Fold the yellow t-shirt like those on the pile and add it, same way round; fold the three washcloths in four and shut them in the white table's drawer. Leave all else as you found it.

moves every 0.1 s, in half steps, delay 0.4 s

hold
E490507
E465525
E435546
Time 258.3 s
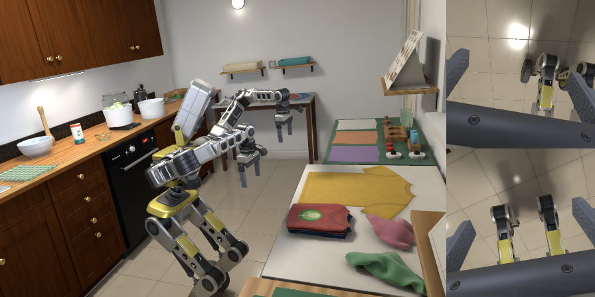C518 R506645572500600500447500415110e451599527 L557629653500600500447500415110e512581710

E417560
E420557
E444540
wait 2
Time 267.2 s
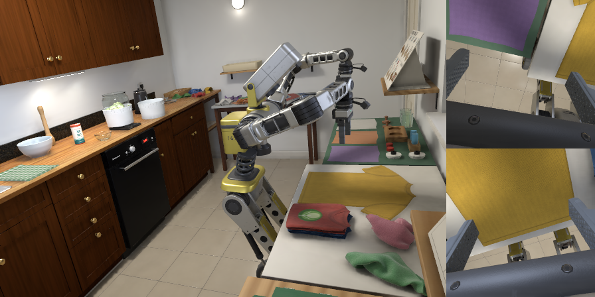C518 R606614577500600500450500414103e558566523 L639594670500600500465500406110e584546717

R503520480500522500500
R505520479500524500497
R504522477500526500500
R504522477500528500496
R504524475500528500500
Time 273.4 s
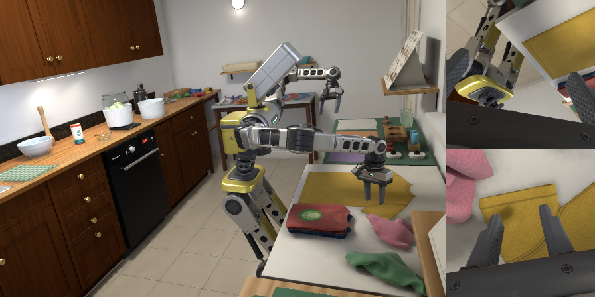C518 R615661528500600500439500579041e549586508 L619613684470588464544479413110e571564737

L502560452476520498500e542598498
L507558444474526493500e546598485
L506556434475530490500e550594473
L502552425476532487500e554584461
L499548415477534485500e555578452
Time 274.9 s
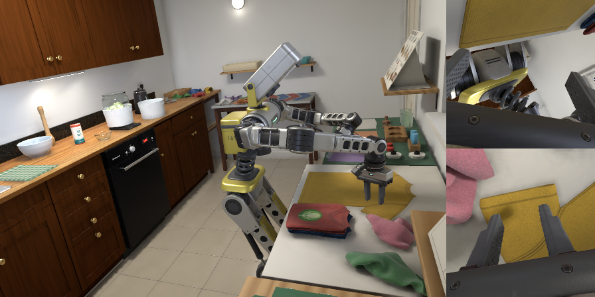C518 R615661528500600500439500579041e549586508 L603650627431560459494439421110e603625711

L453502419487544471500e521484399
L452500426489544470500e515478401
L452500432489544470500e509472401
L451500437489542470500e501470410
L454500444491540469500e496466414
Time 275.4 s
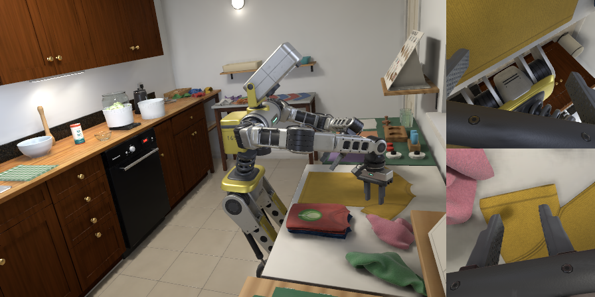C518 R615661528500600500439500579041e549586508 L591652601435573480447437443110e614625682

L456500450491538469500e492466420
L458502456492536471500e488466426
L460502461493534470500
L464502466494532472500
L467502469496530476500
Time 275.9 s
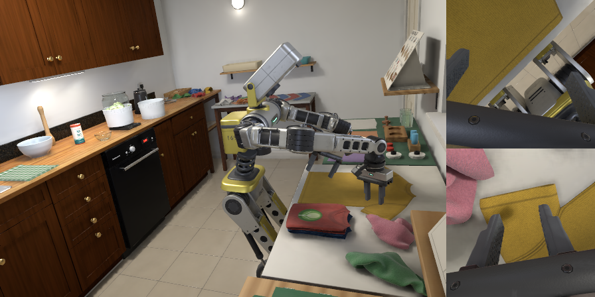C518 R615661528500600500439500579041e549586508 L578652583453588496414453478110e615618655

L471502472496528478500
L474502475494526479500e480472458
L476502481495522481500e483470466
L479502484496520484500
L484502487497516486500
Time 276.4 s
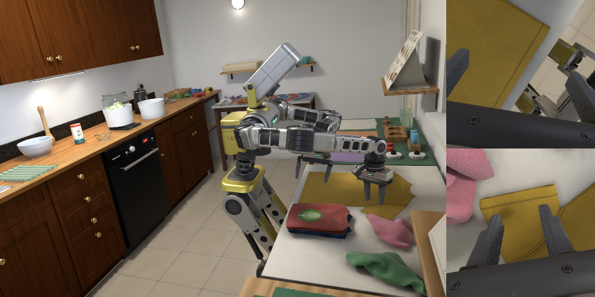C518 R615661528500600500439500579041e549586508 L568653573477597501403477511110e610610637

L488502490498514488500
L491500493499510492500
L493500494500506494500
L497500497499504496500
hold
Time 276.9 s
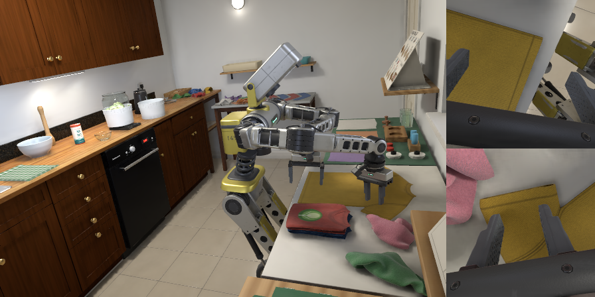C518 R615661527500600500439500579041e549586508 L562654568493600501405493530110e604604627

L500500500500500500500
hold
hold
R498506501 L498510501500500500487
R499514503 L497522499500500500463
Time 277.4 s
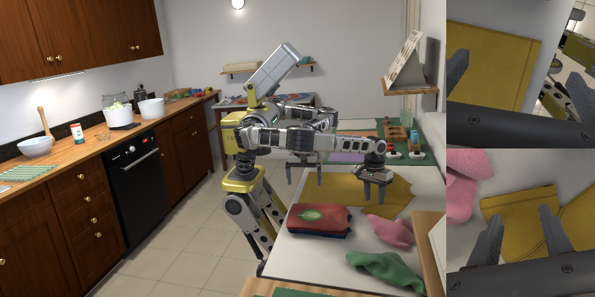C518 R615661528500600500439500579041e549586508 L560654566500600500407500537110e602602625

R499522503 L497532499
R498526501 L499540498500500500462
R500530500 L499548498
R500532500 L500552500500500500497
R501532502 L500548500
R500528500 L500544500
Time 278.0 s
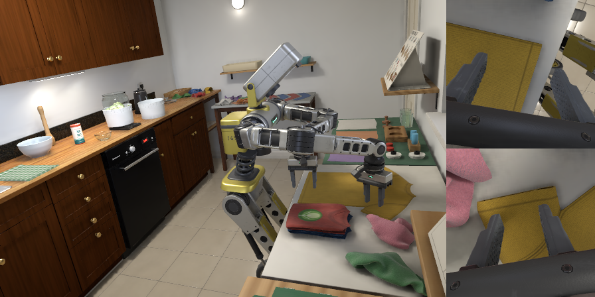C518 R615664528500600500439500579041e549587508 L559658566500600500407500537073e602604625

R500522500 L500536500
R500514500 L500524500
R500508500 L500512500
R500504500500500500497 L500504500
R500500500500500500509
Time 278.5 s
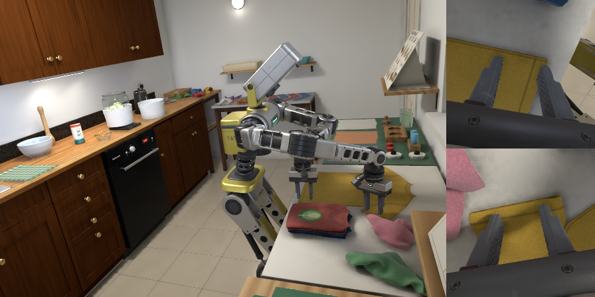C518 R615672528500600500439500579041e550592509 L559671566500600500407500537040e601611625

hold
R500500500
hold
hold
hold
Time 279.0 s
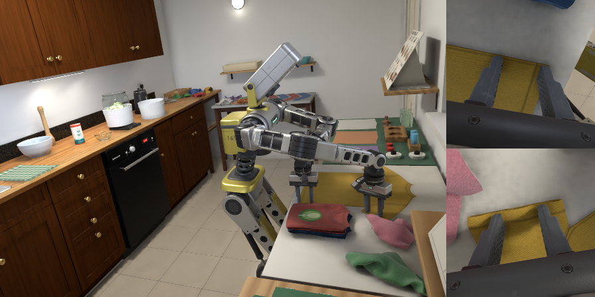C518 R615674528500600500439500579038e550593509 L559674566500600500407500537040e600613625

R500502500 L500502500
R500506500 L500504500
R500508500 L500508500
R500508500 L500510500
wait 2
R500510500
L500508500
R500508500
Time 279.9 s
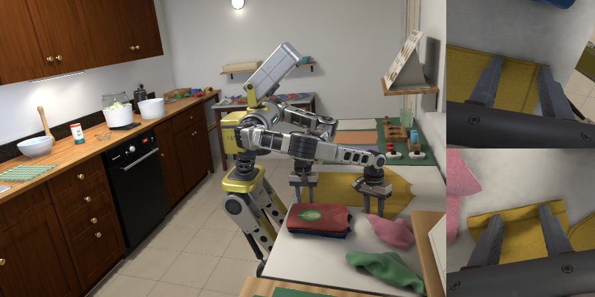C518 R615674528500600500439500579040e551593509 L559674566500600500407500537040e600613625

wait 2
R498508501502500499495 L500508500500500500495
L502506499
R498508501500500500495 L506508498500500500495
R497508503
R495508504500500500495 L508506497500500500495
L508506497
R496508501501500502495 L508508497499500498495
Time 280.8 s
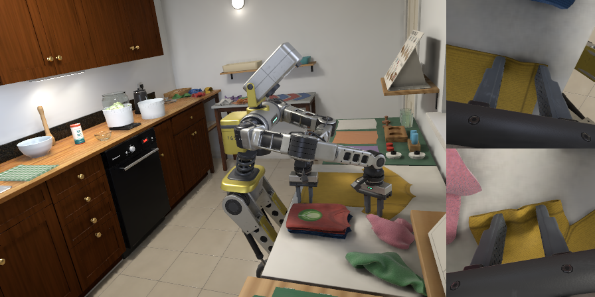C518 R615674528501600500439500579030e550593509 L559674566500600500407500537030e600613625

R495508504 L508508497
R495508504501500502495 L508506499500500500495
L508506499
R496510501500500500495 L508506497500500500495
R495510504 L508506497
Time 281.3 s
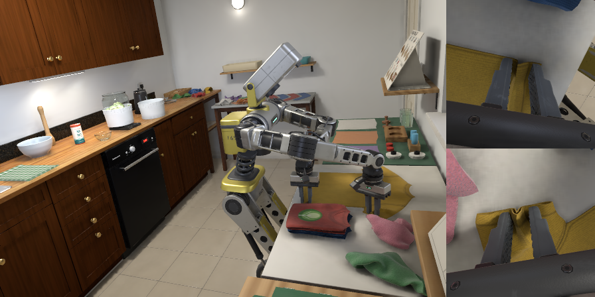C518 R614674529501600500439501580020e550593509 L560674566500600500407500537020e600613625

R495508504501500502497 L508506497499500498497
R495508504 L508506497
R497508503501500502495 L508506497500500500495
R495510504 L508506497
hold
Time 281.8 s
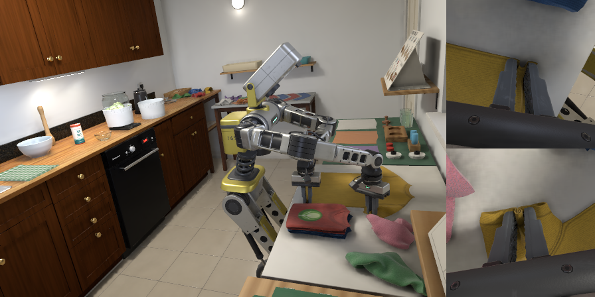C518 R614674530501600499440501580005e550592508 L562674565499600500407499537006e601613626

hold
R496508501 L504508499
L504506499
R496510501
hold
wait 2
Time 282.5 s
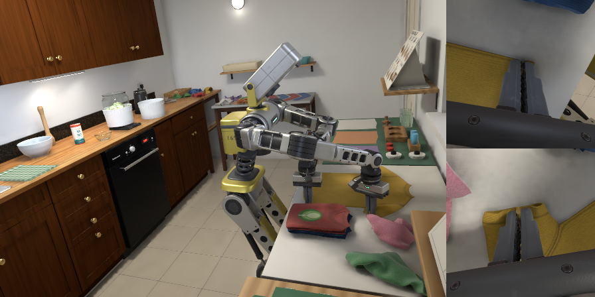C518 R613674530500600499440501580003e550592508 L563674565499600500407499537003e601613626

R499502503501496502500 L503502501497500499500
R499494503499492504500 L503498501
R499488504498492505500 L503494501496500501500
R501482504497492503500 L503492503496500501500
R502480506497492503500 L501490504494500502500
R502480506498492505500 L501490502494500502500
R505478507498490505500 L501488504494500502500
R505478509496488506500 L502488506494500502500
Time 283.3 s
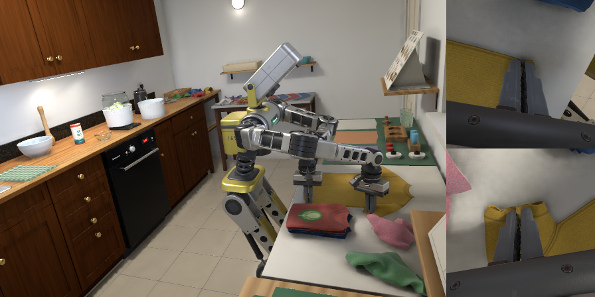C518 R613673531498600498436500577003e551592509 L563673565499600498407500537003e602613627

R507476512493488505500 L501486508494500502500
R507474514493488505500 L503486509492500503500
R507472519494488507500 L504486511492500503500
R508472523494486507500 L505484513492500503500
R511472526493484505500 L505484515491500503500
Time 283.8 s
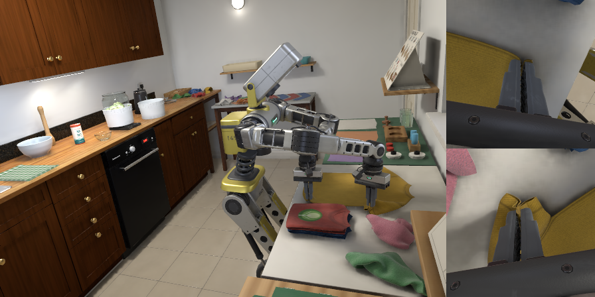C518 R614667533494600495429499570003e553589511 L564670566497600492407500537003e605612630

R514472531491484505500 L507484519491500503500
R513472536492484507500 L508486521491500503500
R514474539491482505500 L508486523491500503500
R518476544489480506500 L509486524489500506500
R520478548489480506500 L510488526489500506500
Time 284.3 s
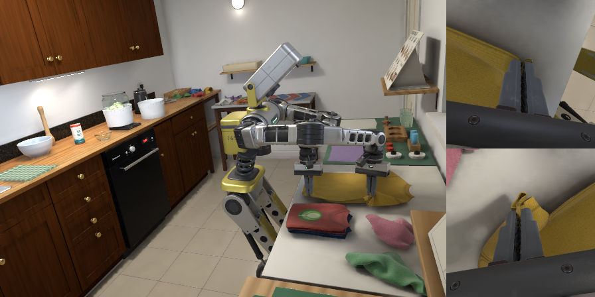C518 R617659539490599487421500561003e558585516 L565666570495599484407501536003e609611636

R520482550489480506500 L510492528489500504500
R521488552489480504500 L510492528489500504500
R522494554489480504500 L510494528487500505500
R522498554487480505500 L510498528487502505500
R521502552487480505500 L510502528489502504500
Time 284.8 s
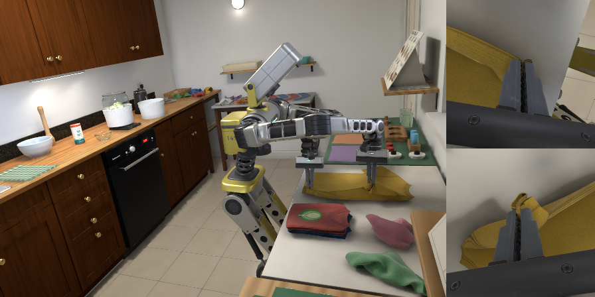C518 R621652550487596476411499546003e567582527 L568662576490596475407500536003e614612648

R519506553488480502500 L510502528489500506500
R518512549488480502500 L509506524489500504500
R518516544488480502500 L510508522489500504500
R517518541488480502500 L508510521489500504500
R514522538489480500500 L507510519489500504500
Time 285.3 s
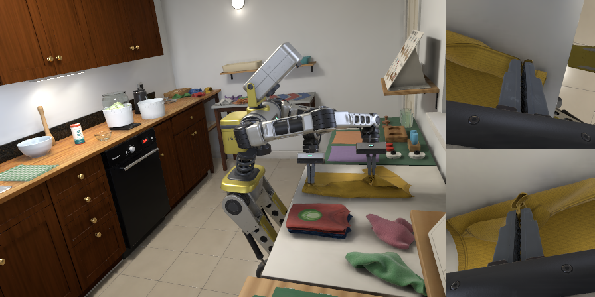C518 R627651565488592463404499529003e576582543 L570661584486592464407500537003e618614663

R514524531489482500500 L506512517491500503500
R511526526489484500500 L505512513491500503500
R508526523490484502500 L504514511491500503500
R507524519491484499500 L503514509491500503500
R507524514493486498500 L502512506492500503500
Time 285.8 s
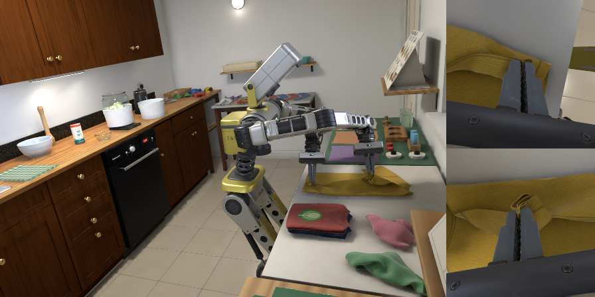C518 R632656576495587452401500511003e581586559 L573664590483587454407501536003e617618677

R507524512494488500500 L502512506492500503500
R503524509494488500500 L501512504492500503500
R503522508493488498500e500524511 L501512504494500502500e493506511
R502520506493490498500e500526506 L501510502494500502500e496500512
R501518504494492500500e498520507 L502510499494500502500
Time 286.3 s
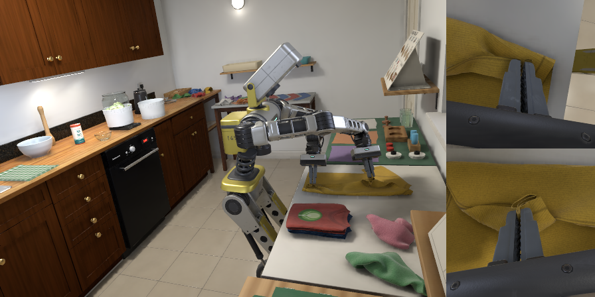C518 R634663581502583444400500498003e582592568 L574667592480583447407501536003e615621686

R501516502496492499500e502518506 L500510500495500504500
R500518500496492499500e500520500 L500508500
R502516499496492499500 L500508500496500501500
R502514499496492499500 L500508500496500501500
R500510500
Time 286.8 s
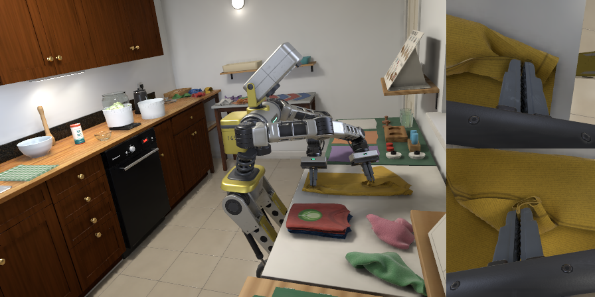C518 R635668583507579439401500488003e582597571 L574670593478579443407501536003e613622691

hold
L500502500500500500500
hold
hold
R499494496500502500500 L499500498500502500500
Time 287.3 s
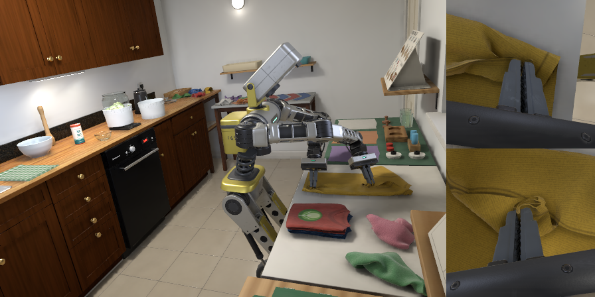C518 R635671583511577437401500483003e581601572 L574671593477577440407500536003e612624693

R497486491500504500500 L499496496
R495480487500506500500 L498492494
R494474483498506501500 L497490491498500501500
R491470482498506501500 L497488491
R490468478497508499500 L494488489498500501500
R489464474497510499500 L493486488496500501500
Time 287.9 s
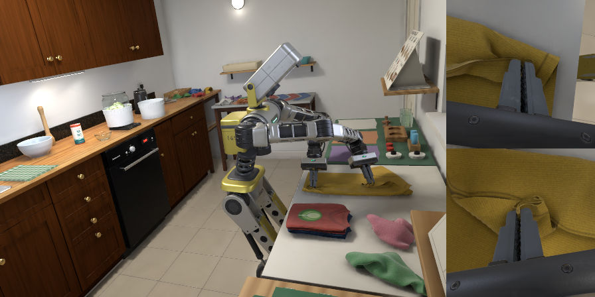C518 R635670582510577437401500485003e581600571 L574671592477577440407501537003e612624693

R490462472498512501500 L495484485
R486462469496512501500 L495484485497502503500
R485462465496512499500 L494484483
R484464463496514499500 L491484482496500501500
R484468461496516501500 L491486482
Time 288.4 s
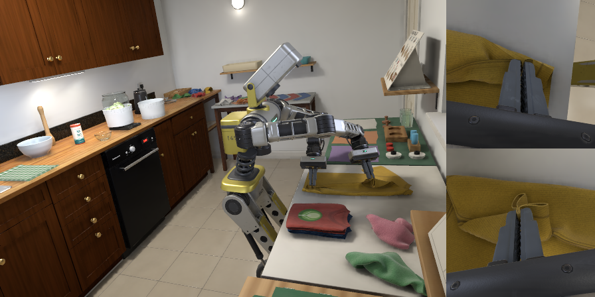C518 R632661576505576435400500493003e582594565 L573667589476575438407501536003e613624690

R484472461496516501500 L494488483496500501500
R484474463496514501500 L496488482496500501500
R486478467496514501500 L495490485496500501500
R488482468496512499500e495482485 L495492485
R490486474497510499500e493478488 L493494488498500501500
